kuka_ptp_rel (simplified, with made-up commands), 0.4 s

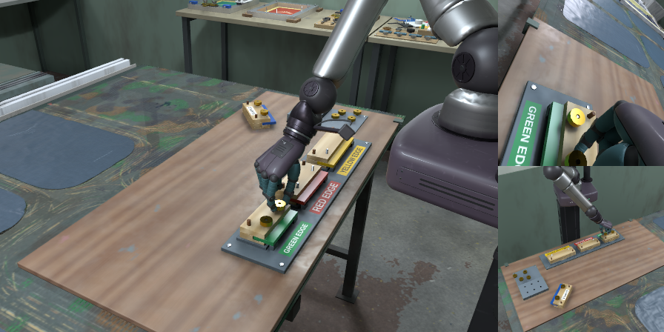R joints 33 62 43 127 -6 0 -84, 353 157 61, -1 0 -100, 16 99 0, 9, tips 15 29 124, 15 62 125, 7 45 63, -10 43 56, -22 42 51. Torso joints 778. Base. Camera -96 808 602, 55 -67 -50, -77 -64 1

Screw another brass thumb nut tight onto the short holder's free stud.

PTP_REL {A1 -8.69, A2 7.89, A3 5.00, A4 7.72, A5 26.15, A6 -46.28, A7 21.39}
GRIP(0.0)
